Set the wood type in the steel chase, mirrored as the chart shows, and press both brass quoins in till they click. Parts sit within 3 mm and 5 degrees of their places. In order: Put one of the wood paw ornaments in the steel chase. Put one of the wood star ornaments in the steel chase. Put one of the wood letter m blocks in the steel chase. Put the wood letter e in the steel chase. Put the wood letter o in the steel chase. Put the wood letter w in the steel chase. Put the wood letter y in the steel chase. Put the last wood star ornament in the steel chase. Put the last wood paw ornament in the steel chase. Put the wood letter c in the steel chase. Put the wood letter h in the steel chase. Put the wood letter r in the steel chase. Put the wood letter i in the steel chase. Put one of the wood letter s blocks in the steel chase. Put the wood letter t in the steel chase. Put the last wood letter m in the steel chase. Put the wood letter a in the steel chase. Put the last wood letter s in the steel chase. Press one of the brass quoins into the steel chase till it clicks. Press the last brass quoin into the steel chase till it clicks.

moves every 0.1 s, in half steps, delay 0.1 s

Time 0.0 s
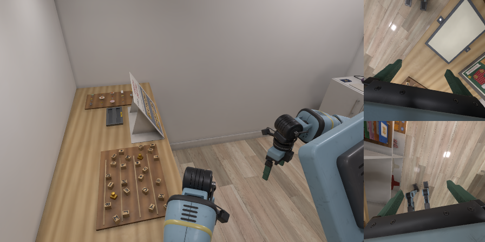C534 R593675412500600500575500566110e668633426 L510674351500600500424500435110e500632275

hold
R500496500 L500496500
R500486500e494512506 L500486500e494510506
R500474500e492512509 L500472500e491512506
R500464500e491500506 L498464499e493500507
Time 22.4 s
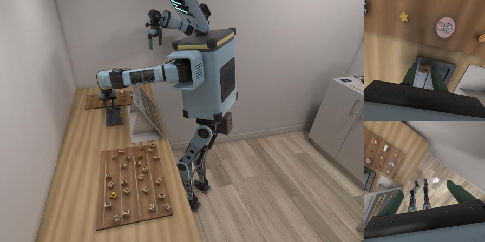C534 R455631681500600500549500587110e521605710 L380712595500600500597500523036e419631533

L500466496
L502452488
L510454472500502500500
L519470437500504500500
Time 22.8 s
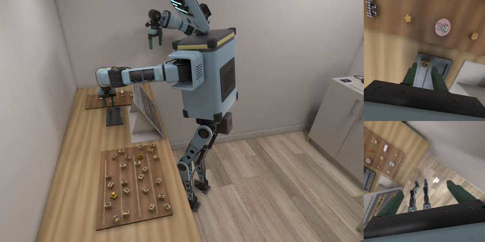C534 R455631681500600500549500587110e521605710 L381704593500600500597500523036e419625527

L528490408500504500500
L533496393500504500500
L536500385501506498500
L536500385501506498500
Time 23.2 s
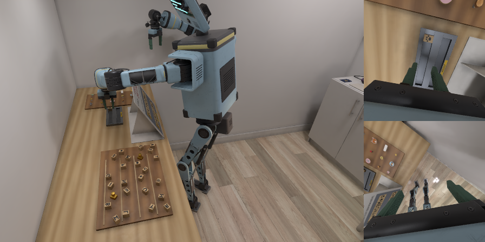C534 R455631681500600500549500587110e521605710 L387701572499600500598501520036e422622503

L537500382499506497500
L537500383498506499500
L537502383500506500500
L536500385
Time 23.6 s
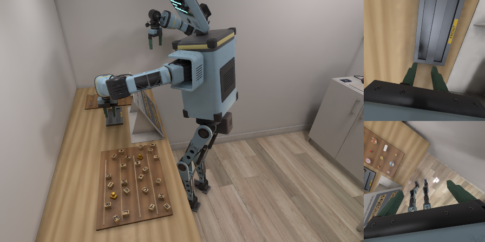C534 R455631681500600500549500587110e521605710 L395701546499600500599501515036e434621480

L536500385499504497500
L536500385499506497500
L536500385500506500500
L535498383500506500500
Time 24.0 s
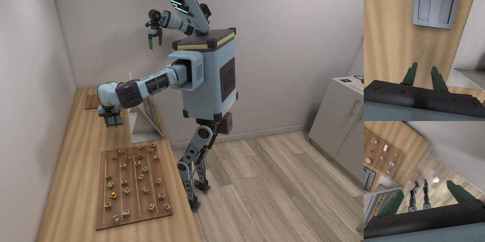C534 R455631681500600500549500587110e521605710 L402701520500600500599500511036e452619462

L537500383498506499500
L540504387498506499500e591496450
L547510396
L558516413500504500500
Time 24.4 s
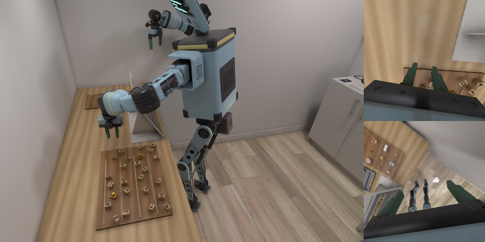C534 R455631681500600500549500587110e521605710 L410702498500600500600500507036e467617453

L559520432
L540516461500502500500
L522510487
L508506496
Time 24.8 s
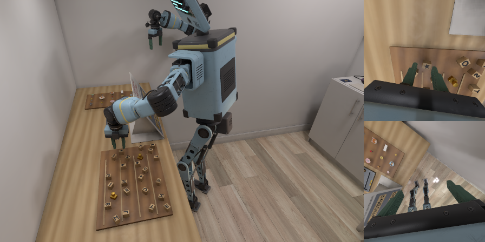C534 R455631681500600500549500587110e521604710 L421705482500600500600500505036e482615448

hold
L500500500
hold
L500504500
L501512496500502500500
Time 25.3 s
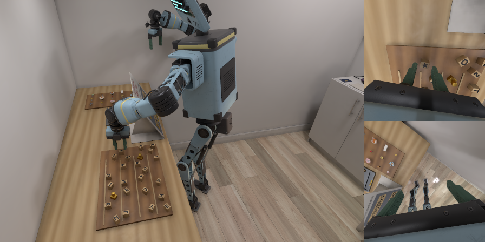C534 R455631681500600500549500587110e521604710 L422706482500600500600500505036e482615448

L502520494
L501524498
L500522500
L500512500
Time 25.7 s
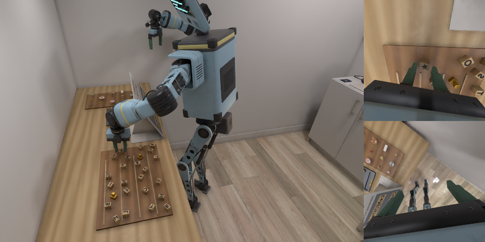C534 R455631681500600500549500587110e521604710 L422710482500600500600500504036e481615449

L500506500
L500502500
hold
L500500500500500500482
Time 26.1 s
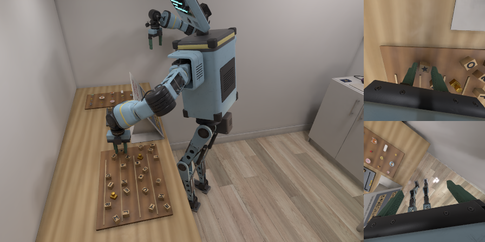C534 R455631681500600500549500587110e521604710 L422712482500600500600500504036e480615449

L500500500
hold
hold
hold
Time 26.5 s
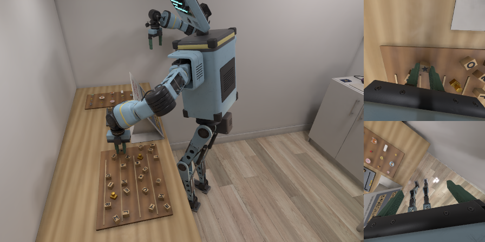C534 R455631681500600500549500587110e521604710 L422712482500600500600500504024e480615449

hold
L500482500e511504498
L497464501e518504496
L492452505e514498497
L480450514500498500500e497500501
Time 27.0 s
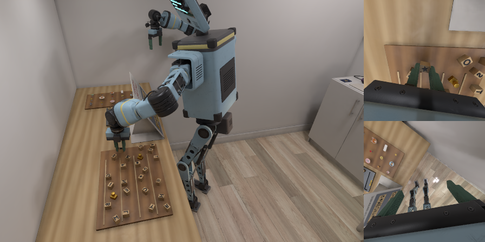C534 R455631681500600500549500587110e521604710 L421705482499600500600501504024e483616448

L458466540501496498500e460506511
L438486571501496498500e421510524
L438496599498494499500
L449500615499494502500
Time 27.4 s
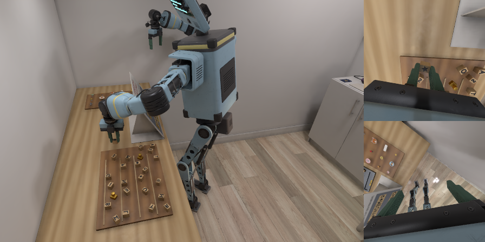C534 R455631681500600500549500587110e521605710 L412700493501600500600499507024e474617451

L456500625499494502500
L460500626500494500500
L462502627502494501500
L460502626502494501500e411504580
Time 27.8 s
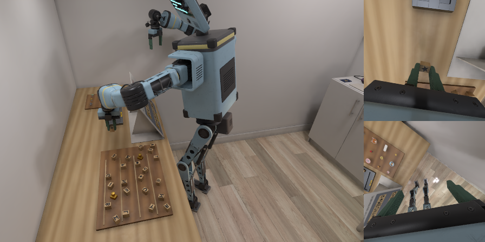C534 R455631681500600500549500587110e521605710 L401700525500600500599500512024e446619467

L461500624500494500500
L461498624499494502500
L462500625502494501500
L461502624502494501500
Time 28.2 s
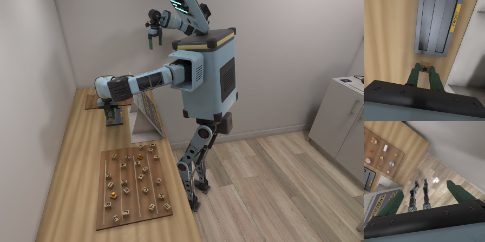C534 R455631681500600500549500587110e521605710 L393700552500600500599500517024e429621488

L461504624500494500500
L461508622499494502500e458510621
L464516615501494503500e470512617
L469520602501494503500
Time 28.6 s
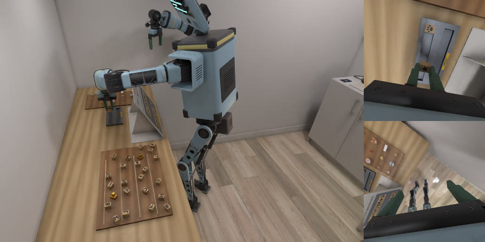C534 R455631681500600500549500587110e521605710 L385701577500600499598500521024e421623508

L480520567
L488518534
L494518511
L499520502
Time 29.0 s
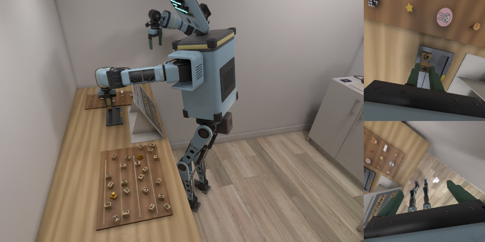C534 R455631681500600500549500587110e521605710 L382706590500600500597500523024e419627526

L499512497
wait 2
L500500500
hold
L500504500
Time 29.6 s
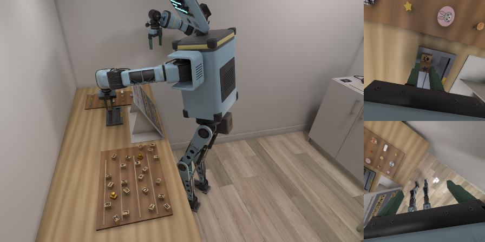C534 R455631681500600500549500587110e521605710 L381708590500600500597500523024e419628526

L499508502500498500500
L499514502
L500518500
L500516500
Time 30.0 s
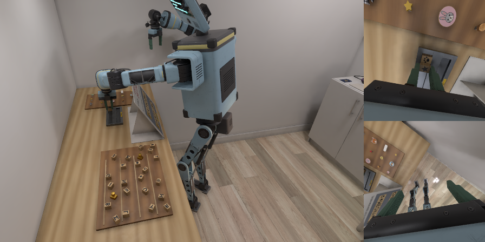C534 R455631681500600500549500587110e521605710 L381710590500600500597500524024e419629527

L499514502
L499506504
L499502504
L499502502
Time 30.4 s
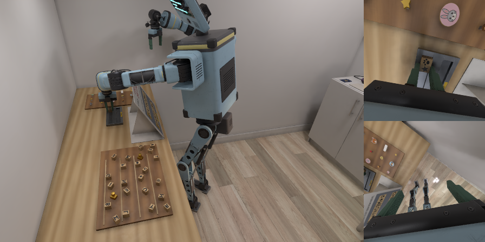C534 R455631681500600500549500587110e521605710 L381712590500600500597500524024e419630528

hold
hold
L500502500500500500512
hold
hold
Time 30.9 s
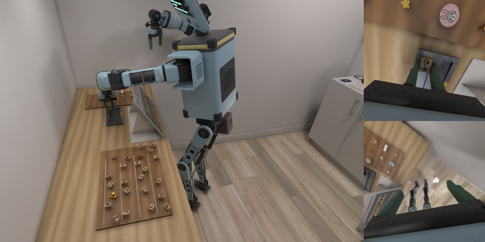C534 R455631681500600500549500587110e521605710 L381712590500600500597500524036e419630528

hold
L500490500
L500476500
L501460496
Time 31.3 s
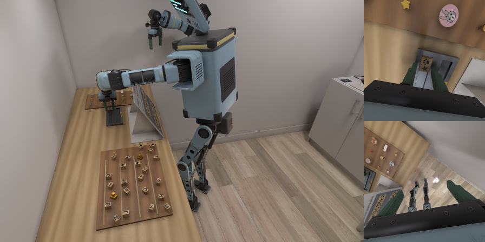C534 R455631681500600500549500587110e521605710 L381710590500600500597500524036e419629527

L503450486501502498500
L513458460501506498500
L524476424500510500500
L532492395498514499500
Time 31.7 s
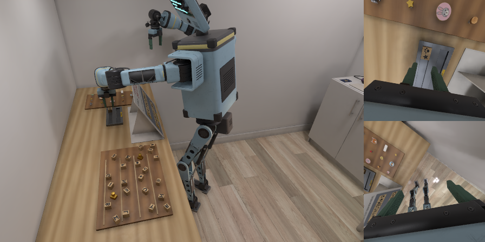C534 R455631681500600500549500587110e521605710 L384702581500600500598500519036e420624515

L537496382500516500500
L539498376500518500500
L540500374499518497500e549484390
L540500374499518497500
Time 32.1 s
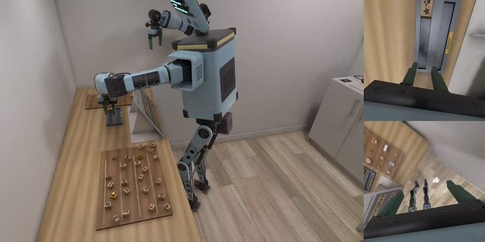C534 R455631681500600500549500587110e521605710 L392701554500600500600500506036e428621489

L540500374501518498500
L539500372500518500500
L538500373498518499500
L540500374499516497500
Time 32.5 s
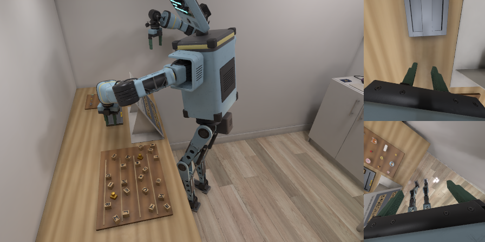C534 R455631681500600500549500587110e521605710 L401701525499600500600501492036e446619467

L539500376501516498500
L542500375500518500500
L544500375498518499500e601494446
L554500382498518499500
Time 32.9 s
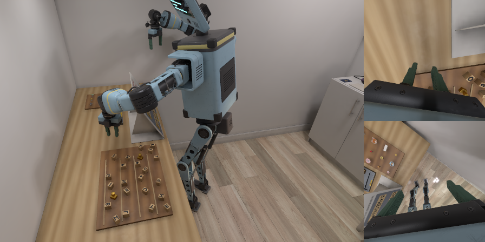C534 R455631681500600500549500587110e521605710 L410701497500600500598500479036e468617453

L571504394500518500500
L584510405498516499500
L584516418498514499500e599488481
L565518439500512500500
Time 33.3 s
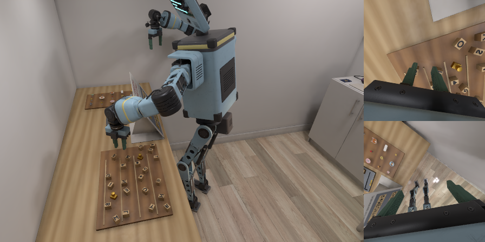C534 R455631681500600500549500587110e521605710 L425703478500600500595500468036e485615448

L538516465501508498500
L519512484
hold
hold
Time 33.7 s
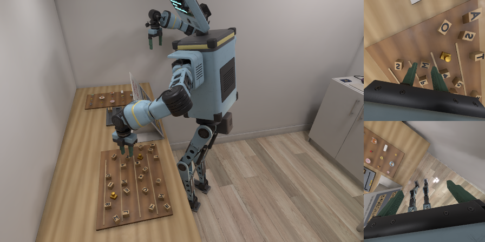C534 R454631681500600500549500587110e521605710 L432706471500600500593500464036e496613446

hold
L501510498
L500520494
L500524496
L501524498
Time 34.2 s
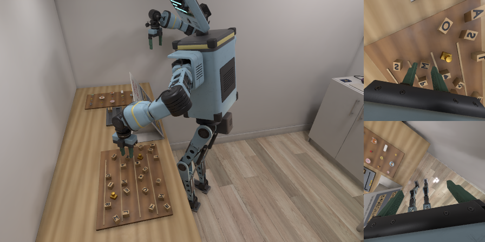C534 R455631681500600500549500587110e521605710 L432708470500600500593500464036e495614446

L502516501
L500508500
hold
hold
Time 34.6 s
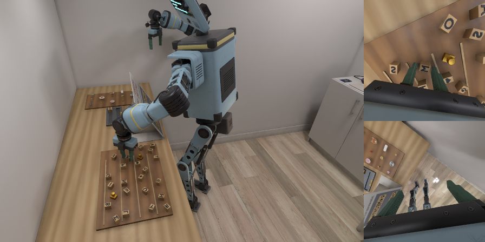C534 R455631681500600500549500587110e521605710 L432712470500600500593500464036e493614446

L502500501500500500482
hold
L500500500
hold
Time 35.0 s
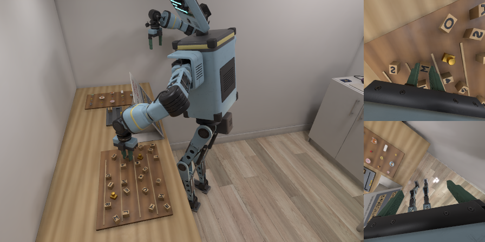C534 R455631681500600500549500587110e521605710 L433712470500600500593500464024e493614446

hold
hold
L500482500e513502499
L499464502e522498498
L493452508e515494499
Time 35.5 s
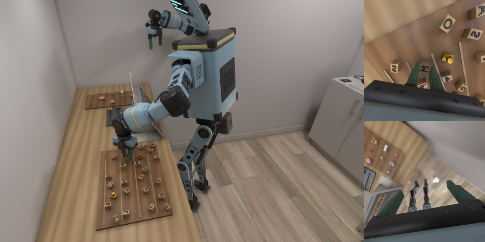C534 R455631681500600500549500587110e521605710 L432708470500600500593500464024e496614446

L481450516500498500500e502496501
L456464539500492500500e463502503
L432484562500486500500e424512508
L419496581500484500500e399520518
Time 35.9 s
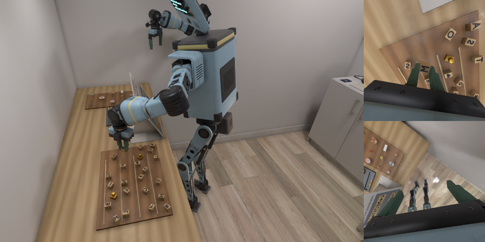C534 R455630681500600500549500587110e521604710 L424700478500600500595500469024e488614447

L417502593500484500500
L431500605499484502500
L447500615499482502500
L456500620500482500500
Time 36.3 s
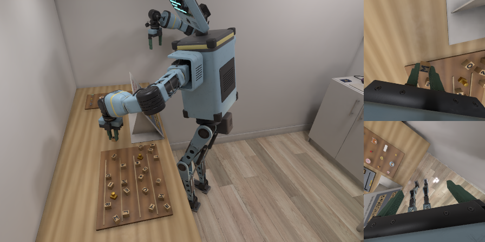C534 R455631681500600500549500587110e521605710 L408700502500600499598500482024e464617455

L459500621502482501500
L461500622502482501500
L461502622500482500500e410504576
L461502622499484502500
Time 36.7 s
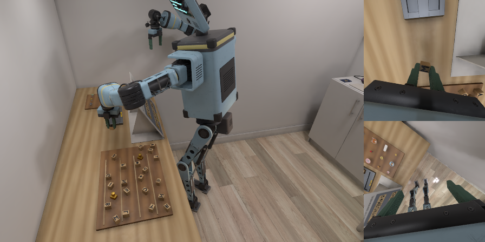C534 R455631681500600500549500587110e521605710 L401700525501600500600499494024e448619465

L459498621501484503500
L464502621502482501500
L462500620500482500500
L462504620500482500500
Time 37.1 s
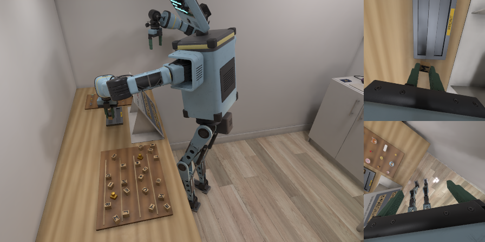C534 R455631681500600500549500587110e521605710 L391700556500600500600500509024e427621491

L463510618502484501500e454508613
L465516611501486503500
L468518597499486502500
L480520567500490500500
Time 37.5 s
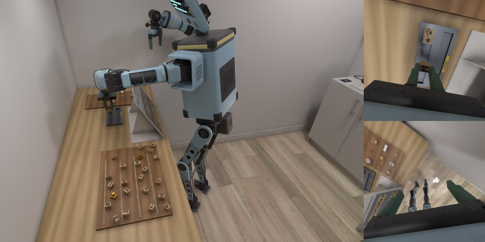C534 R455631681500600500549500587110e521605710 L384703581501600499598500521024e419624516

L490516533
L495518509501498503500
L498520499
L500514500
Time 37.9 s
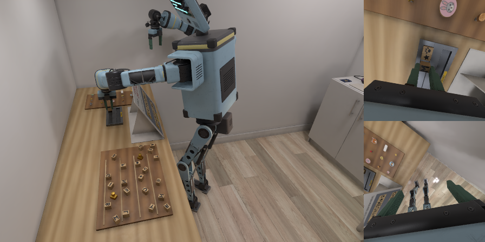C534 R455631681500600500549500587110e521605710 L383707585500600500597500524024e419627521

hold
L500500500
hold
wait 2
L500504500
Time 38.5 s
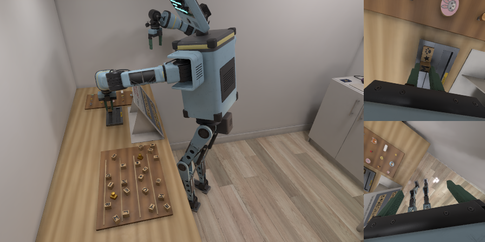C534 R455631681500600500549500587110e521605710 L383708585500600500597500523024e419627521

L497508501
L499514502
L500518500
L500516500
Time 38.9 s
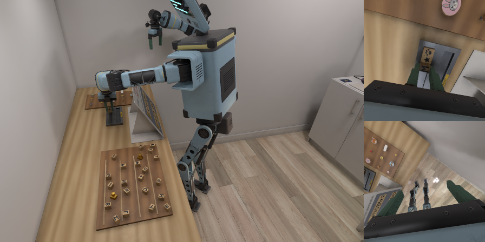C534 R455631681500600500549500587110e521605710 L383711585500600500597500523024e419629522

L499510502
L499506502
L499504502
hold
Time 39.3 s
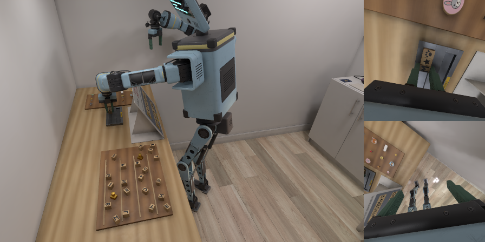C534 R455631681500600500549500587110e521605710 L382712586500600500597500523024e419630523

hold
L499502502500500500512
hold
hold
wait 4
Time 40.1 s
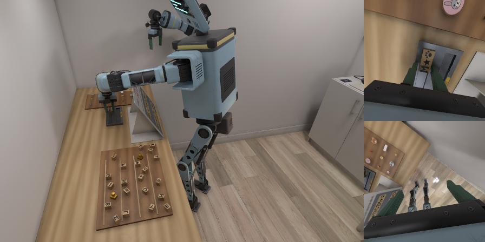C534 R455631681500600500549500587110e521605710 L382713586500600500597500523036e419630523

hold
L500490500
L500476500
L500460494500502500500
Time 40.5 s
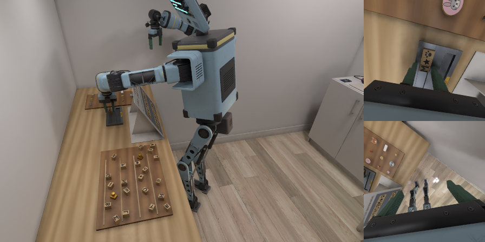C534 R455631681500600500549500587110e521605710 L382710586500600500597500523036e419629523

L503450486
L513458464500506500500
L524476430501512498500
L530492402501516498500
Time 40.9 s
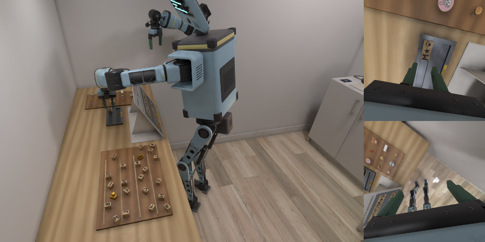C534 R455631681500600500549500587110e521605710 L385702577500600500598500518036e420624511

L533496388500518500500
L537498383500520500500
L539500384498520499500
L539500384499520497500
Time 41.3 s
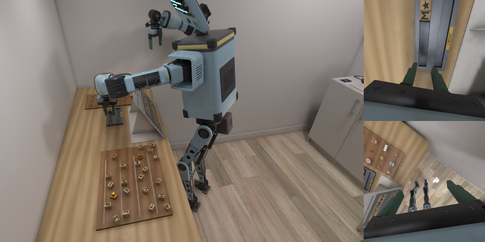C534 R455631681500600500549500587110e521605710 L393701552499600500600501504036e430622487

L537500383501520498500
L537500382500520500500
L537500383498518499500
L537500383499518497500
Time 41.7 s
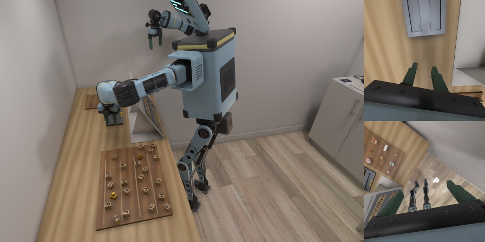C534 R455631681500600500549500587110e521605710 L401701526499600500599501488036e446620467

L536500385501520498500
L537500383500520500500
L539500384498520499500e586492451
L540500385498520499500e593496456
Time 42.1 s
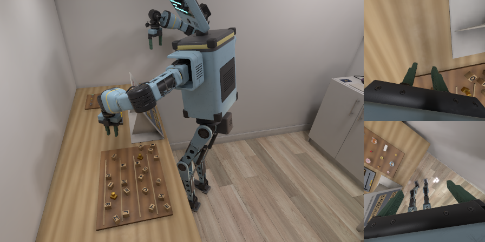C534 R455631681500600500549500587110e521605710 L408701503500600500597500475036e460617457

L542500386500520500500
L545500384500520500500
L544500386498518499500
L544498386498518499500e576492485
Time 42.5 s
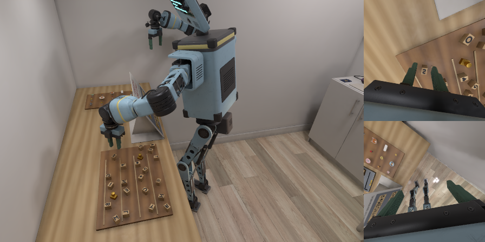C534 R455631681500600500549500587110e521605710 L418701474500600500591500459036e485615448

L545498384499520497500e570496490
L545500384501520498500e562496493
L543500388500520500500e553496496
L544502386500520500500e545498500
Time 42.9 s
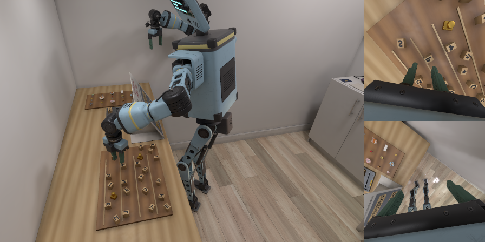C534 R455631681500600500549500587110e521604710 L428701448500600500584500446036e499614446

L546504387500520500500e536502501
L543510390498520499500e525508501
L540516398498518499500e513514500
L531520422500514500500e504516500
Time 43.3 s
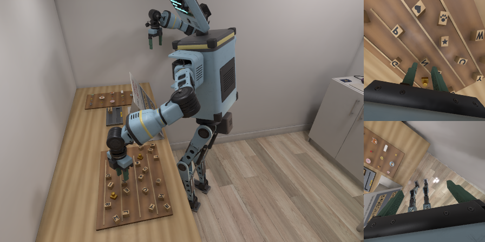C534 R455631681500600500549500587110e521605710 L437703424500600500576500434036e504616446

L519516454500508500500e500512500
L508510479498504499500
hold
hold
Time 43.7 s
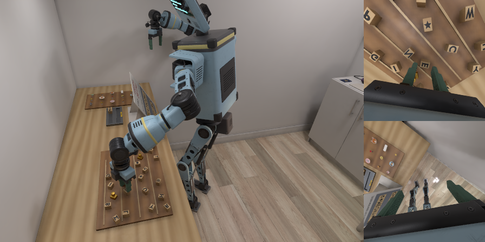C534 R455631681500600500549500587110e521605710 L440706418500600500573500432036e504618446

L500500500
hold
L501506498
L501516496
L500524496
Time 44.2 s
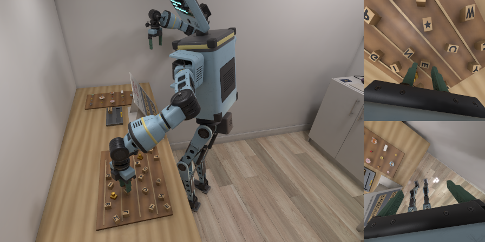C534 R455631681500600500549500587110e521605710 L440707417500600500573500432036e504618446

L501526498
L500520500
L500512500
hold
